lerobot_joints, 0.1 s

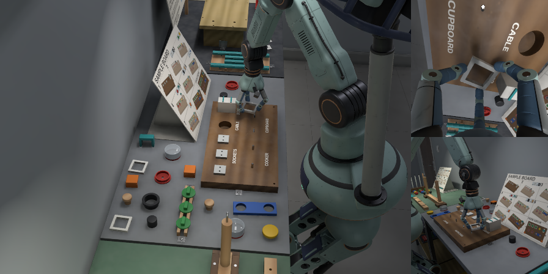R joints 50 32 118 15 24 -47, 248 -334 824, 0 -1 -100, 96 -28 0, 59, tips 0 -34 146, 34 19 146, -35 20 146. Torso joints 258. Base. Camera 263 1241 1982, 8 -76 -64, -99 -10 0
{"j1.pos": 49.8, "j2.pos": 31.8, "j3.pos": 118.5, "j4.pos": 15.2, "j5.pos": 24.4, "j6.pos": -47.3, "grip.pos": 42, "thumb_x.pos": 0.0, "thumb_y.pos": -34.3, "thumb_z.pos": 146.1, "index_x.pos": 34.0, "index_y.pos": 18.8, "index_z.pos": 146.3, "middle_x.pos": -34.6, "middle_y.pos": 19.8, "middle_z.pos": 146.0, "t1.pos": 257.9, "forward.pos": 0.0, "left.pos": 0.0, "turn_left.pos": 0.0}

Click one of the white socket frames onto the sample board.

{"j1.pos": 41.8, "j2.pos": 27.9, "j3.pos": 123.7, "j4.pos": 15.6, "j5.pos": 22.6, "j6.pos": -45.8, "grip.pos": 31, "thumb_x.pos": 0.0, "thumb_y.pos": -22.2, "thumb_z.pos": 143.0, "index_x.pos": 16.0, "index_y.pos": 10.8, "index_z.pos": 141.3, "middle_x.pos": -17.2, "middle_y.pos": 10.7, "middle_z.pos": 141.5, "t1.pos": 257.9, "forward.pos": -0.1, "left.pos": 0.0, "turn_left.pos": 0.0}
